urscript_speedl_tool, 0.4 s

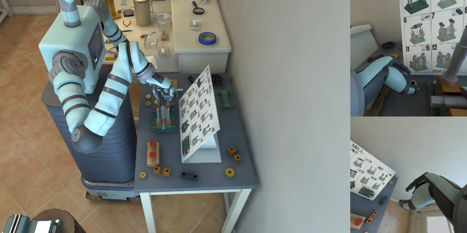R -41 663 670, 0 100 1, 97 1 -22, 17, tips 13 19 104, 13 60 106, 5 37 62. L -17 1073 1062, 29 81 -51, -87 0 -49, 23, tips 13 -15 105, 13 -64 105, 5 -37 62. Base. Camera 1113, 0 75 66, 100 0 0

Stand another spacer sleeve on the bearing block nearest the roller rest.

speedl(in_tool([0.000, 0.000, 0.000, 0.00, 0.00, 0.00]), a=5) # right
rq_move(203) # right
set_thumb([0.000, 0.000, 0.000]) # right
set_index([0.000, 0.000, 0.000]) # right
set_middle([0.000, 0.000, 0.000]) # right
speedl(in_tool([-0.007, -0.003, 0.011, 0.00, 0.00, 0.00]), a=5) # left
rq_move(182) # left
set_thumb([0.000, 0.000, 0.000]) # left
set_index([0.000, 0.000, 0.000]) # left
set_middle([0.000, 0.000, 0.000]) # left
set_base([0.000, 0.000, 0.000])
